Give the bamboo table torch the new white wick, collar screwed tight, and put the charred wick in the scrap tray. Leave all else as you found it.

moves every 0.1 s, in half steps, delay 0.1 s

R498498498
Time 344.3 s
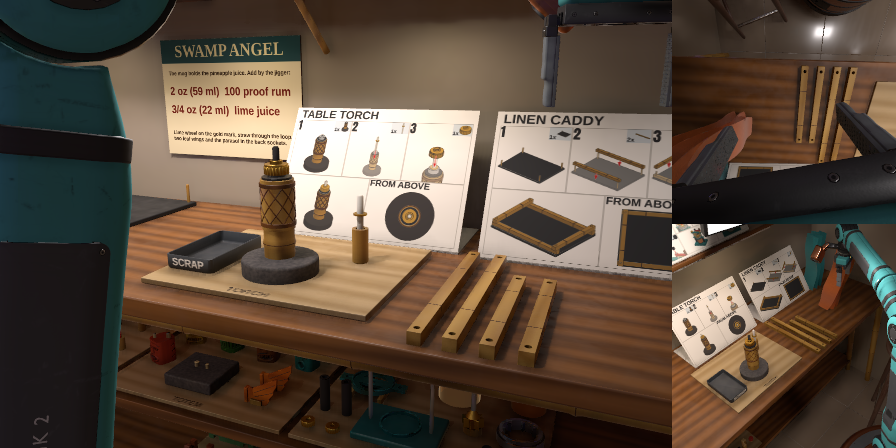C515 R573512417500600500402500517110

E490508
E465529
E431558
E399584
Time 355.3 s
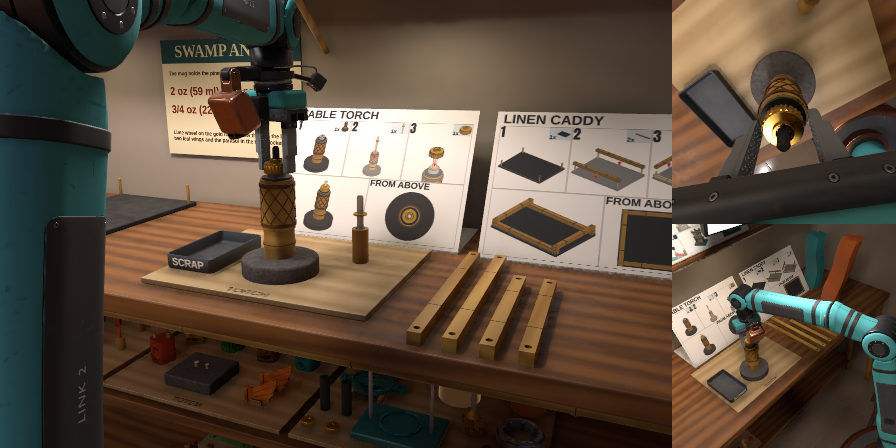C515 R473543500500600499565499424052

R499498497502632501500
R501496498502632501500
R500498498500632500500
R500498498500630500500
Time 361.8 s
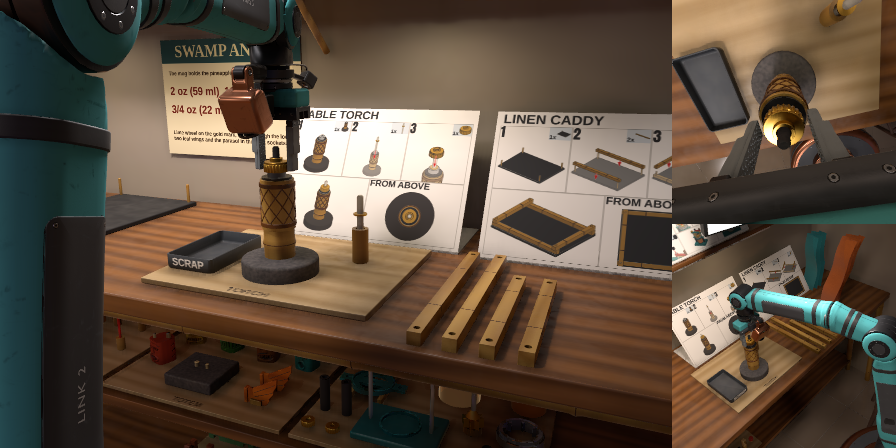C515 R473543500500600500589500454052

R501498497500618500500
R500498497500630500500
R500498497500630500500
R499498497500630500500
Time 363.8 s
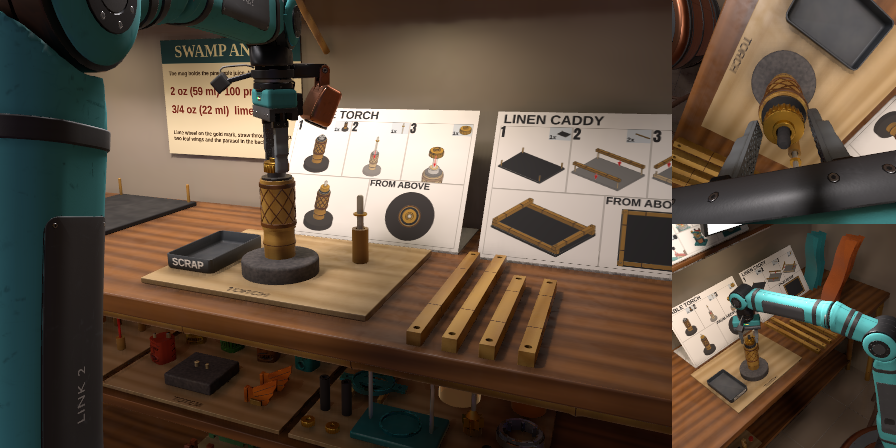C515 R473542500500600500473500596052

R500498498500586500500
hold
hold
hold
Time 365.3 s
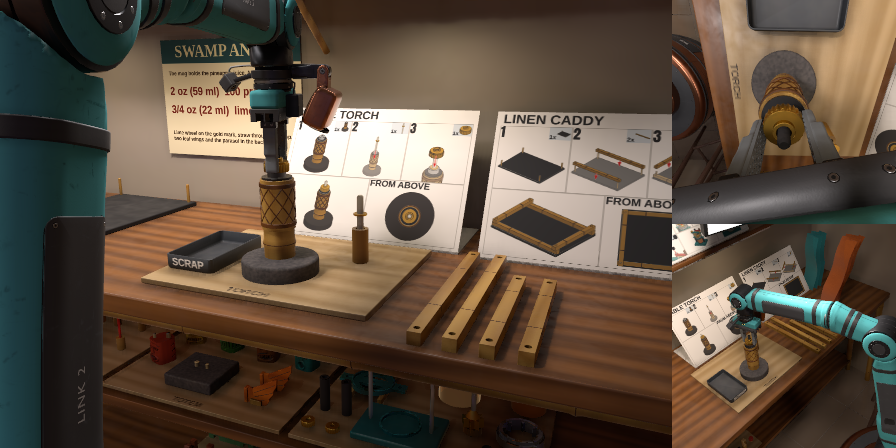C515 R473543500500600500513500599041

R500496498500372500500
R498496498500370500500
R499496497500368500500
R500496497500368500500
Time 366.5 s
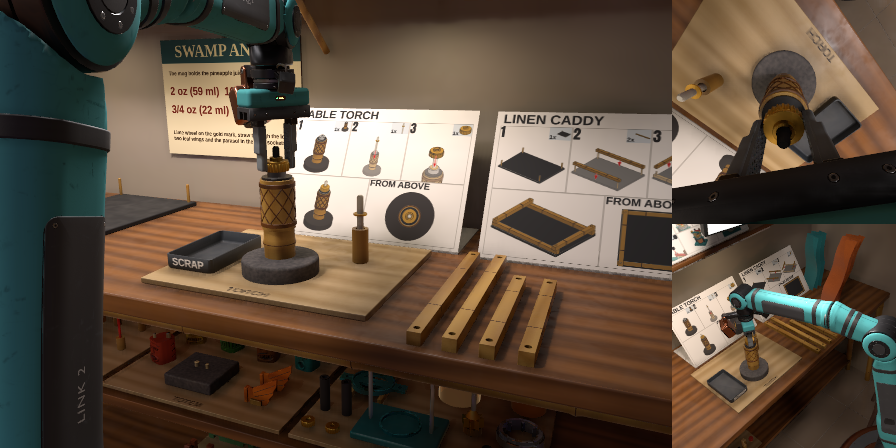C515 R473542500500600500423500437041

R500496497500368500500
R501496497500370500500
R501496498500370500500
R502496498500370500500
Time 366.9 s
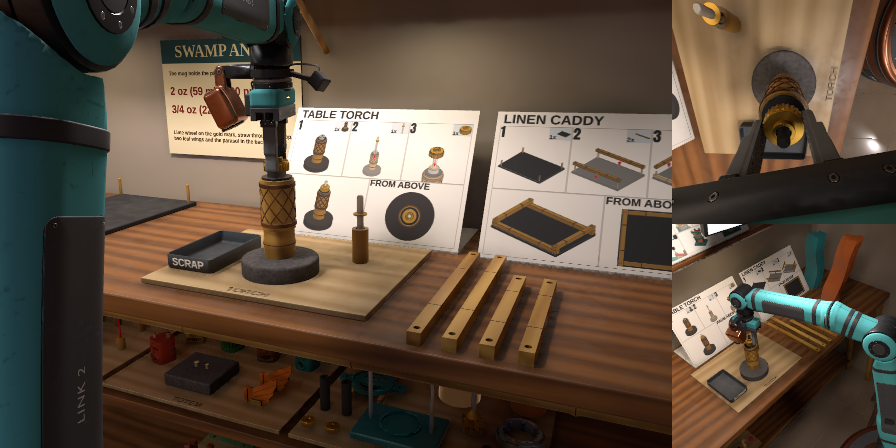C515 R473542500500600500493500400041

R500496498500368500500
R501496498500368500500
R501496498500376500500
R501496499500414500500
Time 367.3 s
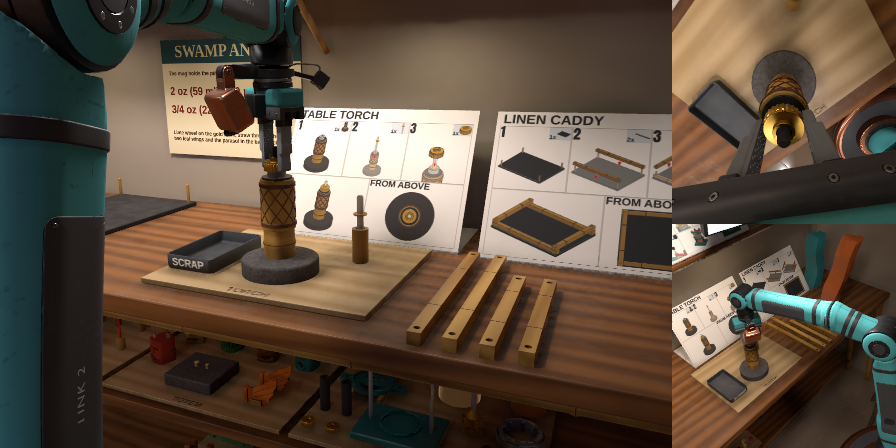C515 R473542500500600500568500427041

hold
hold
hold
hold
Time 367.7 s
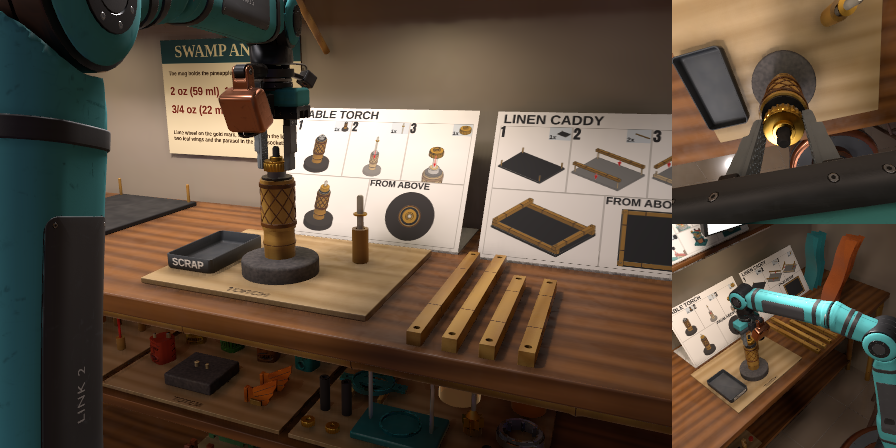C515 R473542499500600500590500457041

R500496500500500500511
hold
R499498498
hold
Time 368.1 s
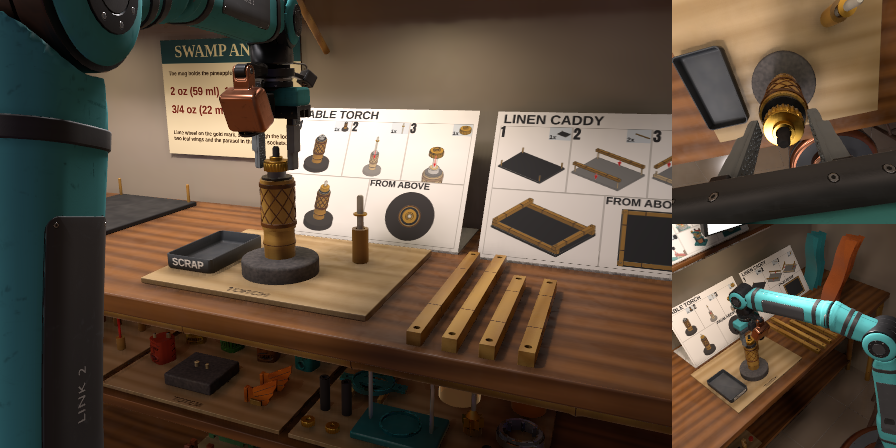C515 R473542500500600500591500458052

R499498498502526499500
R499498498502568499500
R499498498500606500500
R501498497500626500500
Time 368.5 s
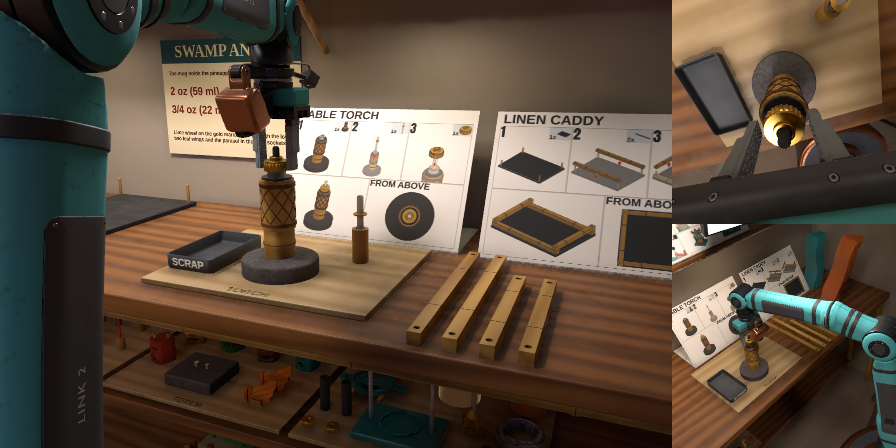C515 R473542500500600500583500444052

R500498497500630500500
R499496497500632500500
R499496497500630500500
R500498498500630500500
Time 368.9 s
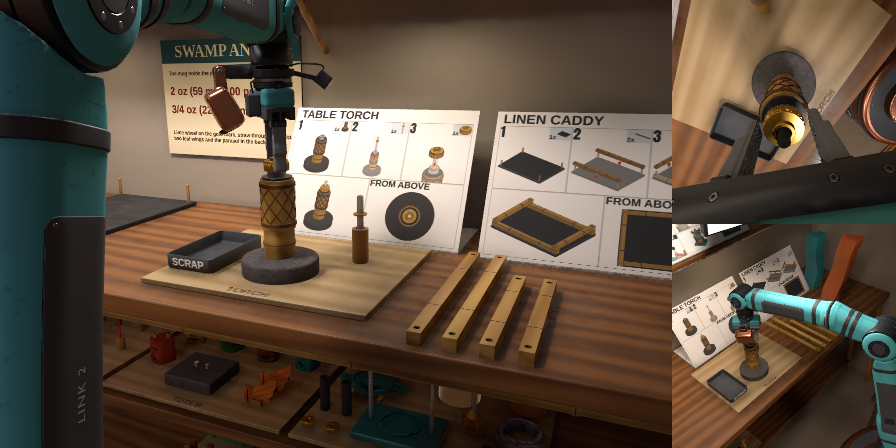C515 R473542500500600500518500402052

R500498498502630500500
R500498498502632500500
R499496498502632499500
R499498498500630500500
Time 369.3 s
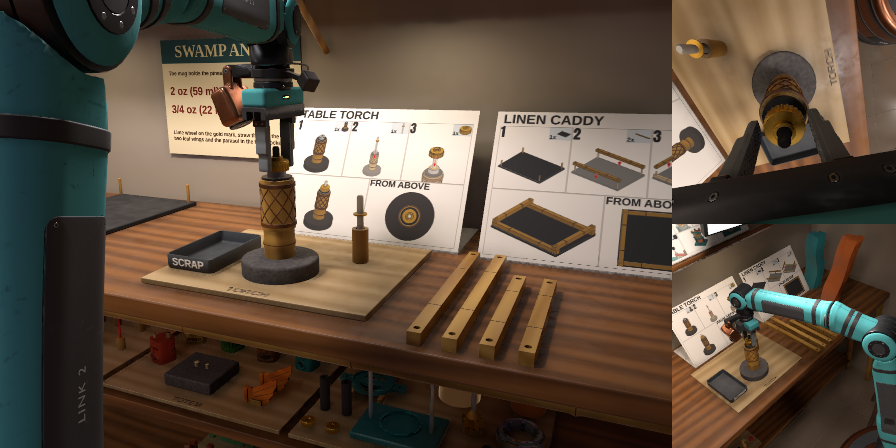C515 R473542500500600500441500419052

R500498497500630500500
R499498497500630500500
R499496497501630498500
R500498498500630498500
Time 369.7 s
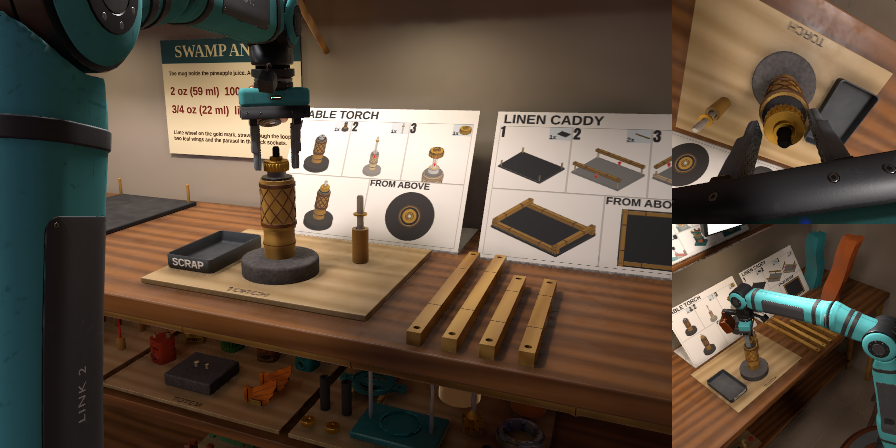C515 R473542500500600500401500487052

R500498498502632500500
R499498498502632499500
R499496498500630500500
R499498498500630500500
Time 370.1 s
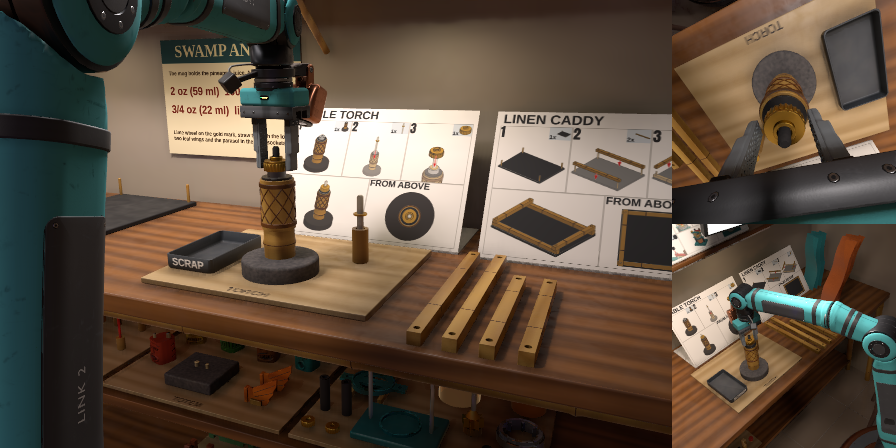C515 R473542500500600500423500564052

R498498499500630500500
R499498497500630500500
R499496498500606500500
R500498498500564500500
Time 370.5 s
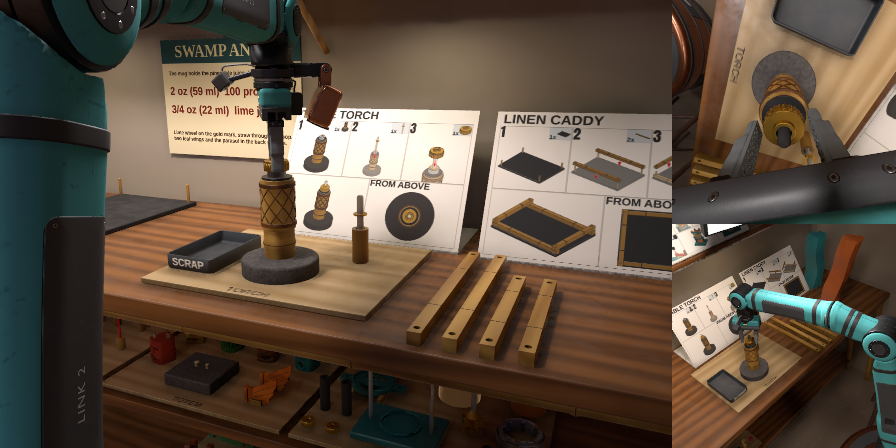C515 R473542500500600500493500600052

hold
hold
hold
R500496498500500500460
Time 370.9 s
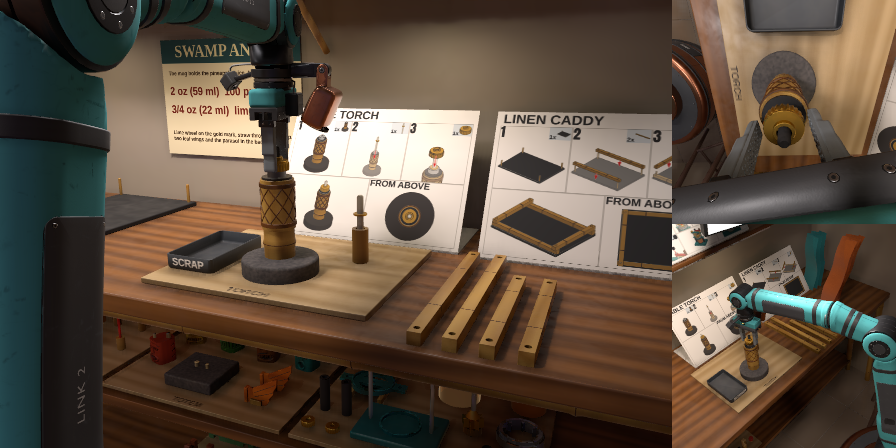C515 R473542500500600500521500598052

R500496498500500500460
R500498498500500500460
hold
R500498498500492500500
R500496498500454500500
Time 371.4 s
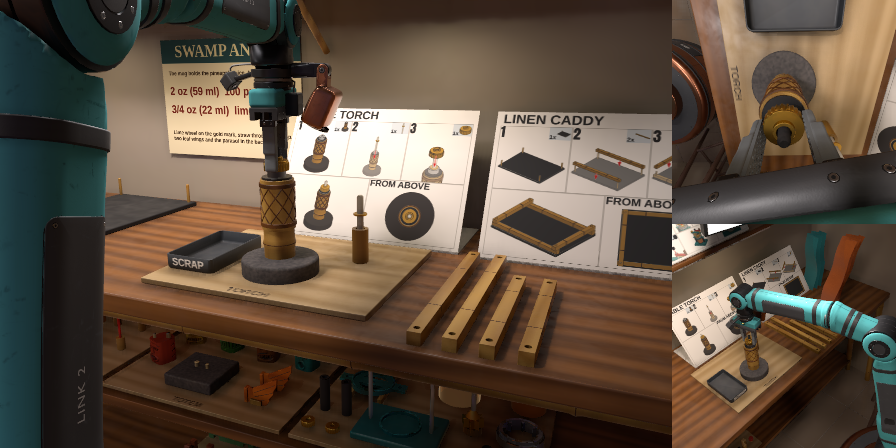C515 R473542500500600500521500598041

R500496498500410500500
R500496498500380500500
R500496498500372500500
R500496498500370500500
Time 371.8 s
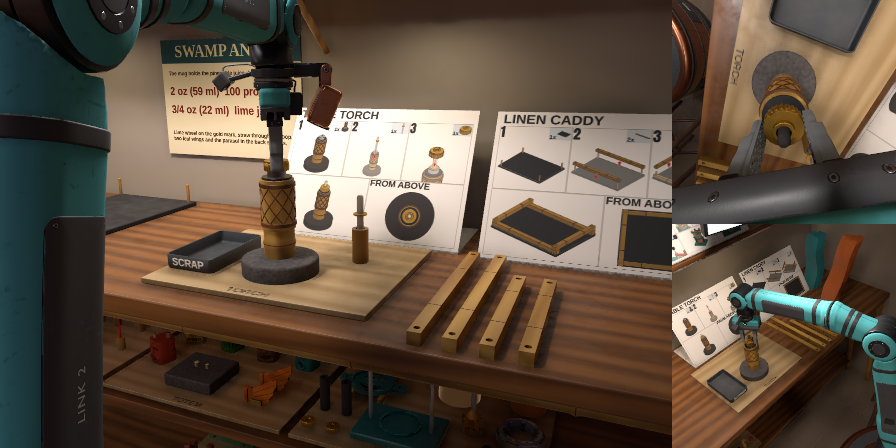C515 R473542500500600500477500597041

R499496497500370500500
R500496497500370500500
R500496497500370500500
R499496498500370500500
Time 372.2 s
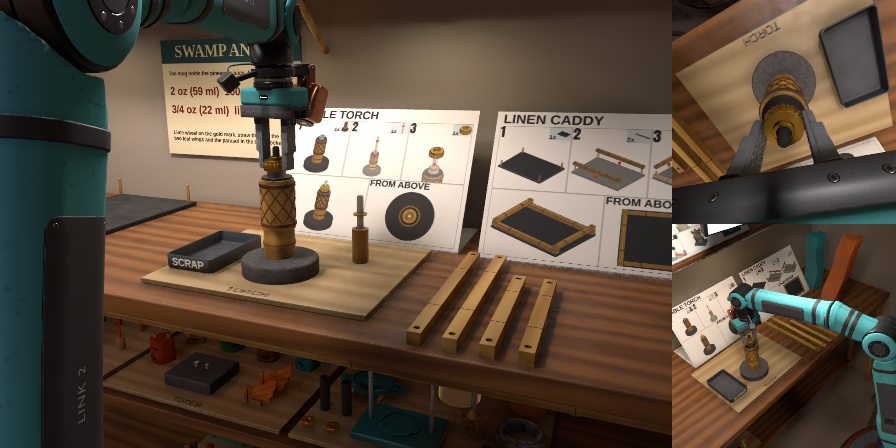C515 R473542500500600500414500551041

R499496498500368500500
R500496498500368500500
R500496498500370500500
R501496498500370500500
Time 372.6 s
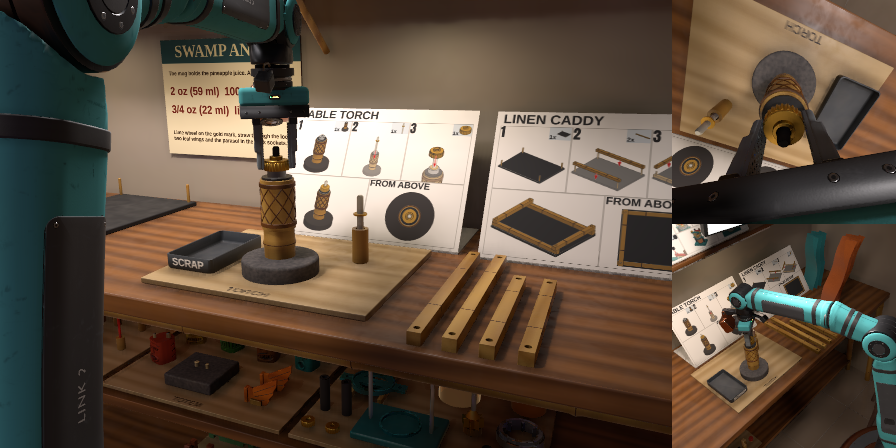C515 R473542500500600500404500472041

R501496498500370500500
R500496497500368500500
R500496497500368500500
R501496497500370500500
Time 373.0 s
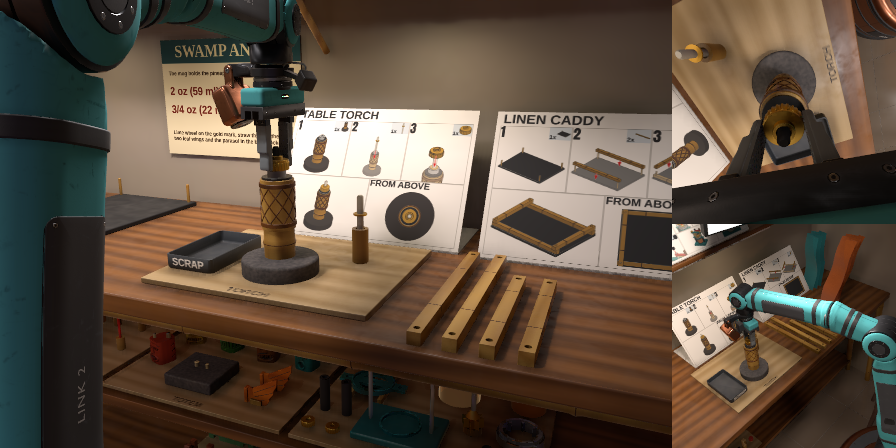C515 R473542500500600500454500411041

R499496498500370500500
R500496498500370500500
R500496498500368500500
R501494498500370500500
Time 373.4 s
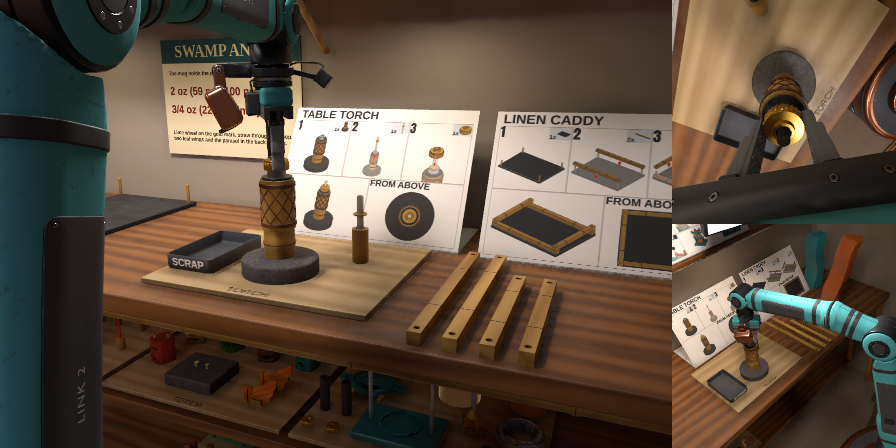C515 R473542500500600500533500406041

R501492498500376500500
R499492499499414499500
hold
R499498498
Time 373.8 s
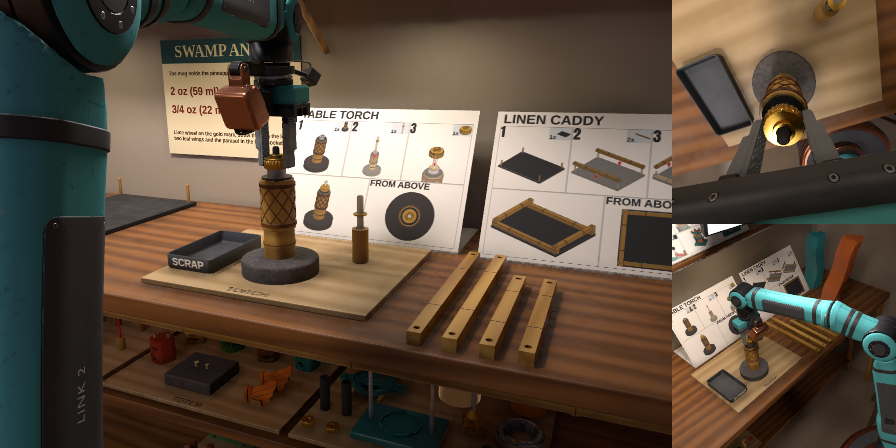C515 R473541500500600500588500453041

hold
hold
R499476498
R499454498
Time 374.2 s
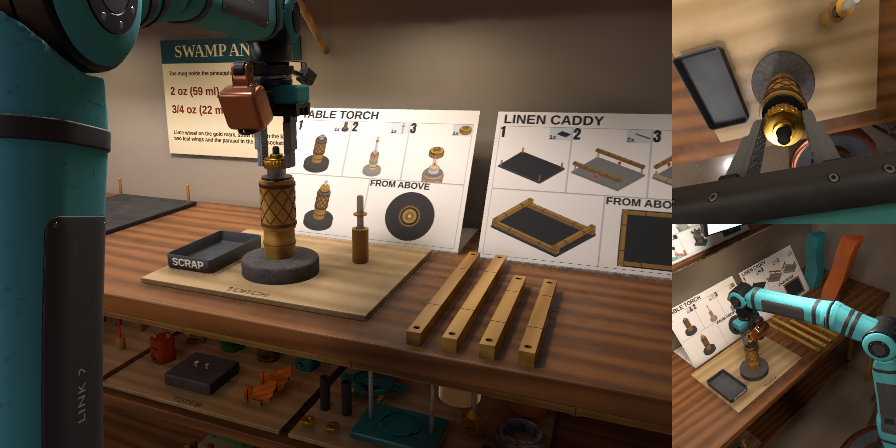C515 R473541500501600500590499457041

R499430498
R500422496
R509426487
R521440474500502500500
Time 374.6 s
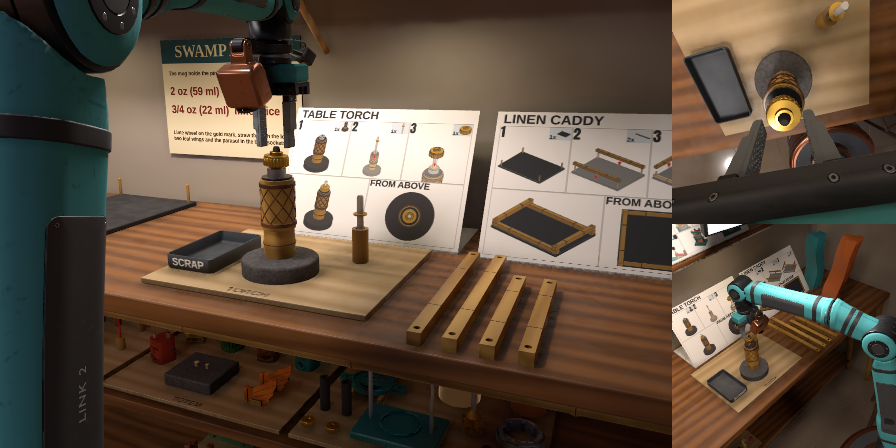C515 R473531499501600500590499457042

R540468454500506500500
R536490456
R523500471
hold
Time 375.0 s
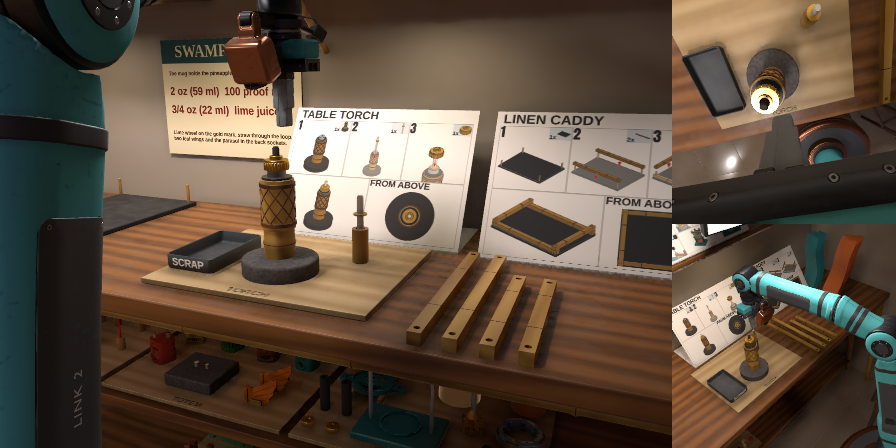C515 R479524493500600500589500455000

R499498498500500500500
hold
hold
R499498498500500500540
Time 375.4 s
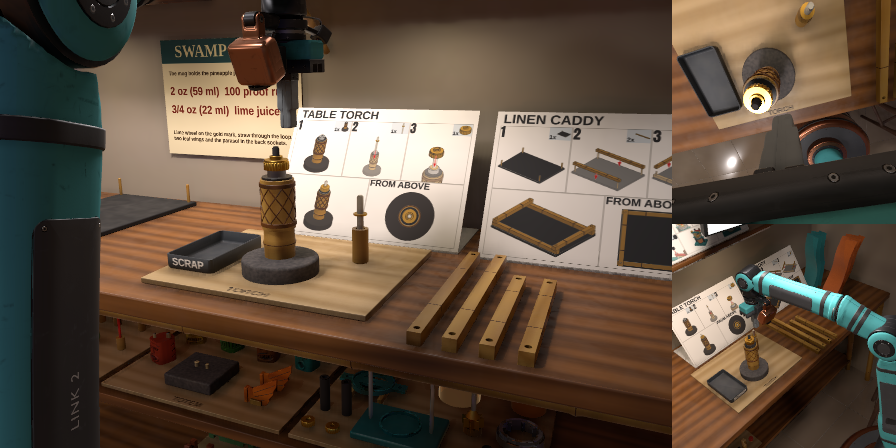C515 R480524492500600500589500455000

R499498498500500500540
R499498498500500500540
R499498498500500500537
hold
